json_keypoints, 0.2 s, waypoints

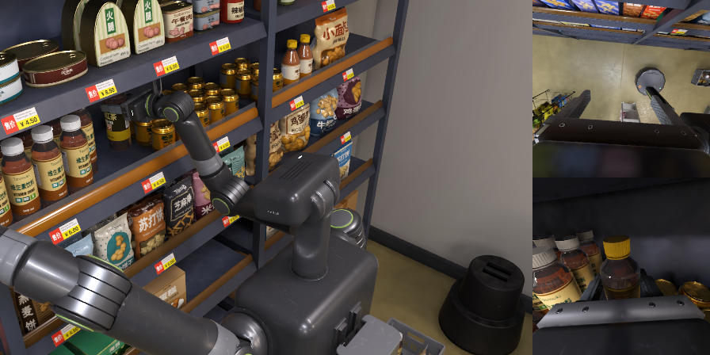R 770 -103 1625, 96 20 -18, 21 -98 1, 61. L 396 564 1612, 0 0 -100, 0 -100 0, 110. Camera -387 773 2298, 50 -68 -54, -79 -61 4
{"right": {"points": [654.7, -127.9, 1646.3, 761.8, -63.8, 1625.0, 778.7, -142.9, 1625.4]}, "left": {"points": [396.3, 564.3, 1732.2, 396.0, 499.2, 1612.2, 396.0, 629.2, 1612.1]}}

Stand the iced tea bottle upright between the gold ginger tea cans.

{"right": {"points": [612.0, -125.8, 1645.1, 720.5, -66.6, 1625.5, 735.2, -136.0, 1625.5]}, "left": {"points": [396.0, 564.7, 1731.6, 395.9, 499.7, 1611.6, 395.9, 629.7, 1611.7]}}
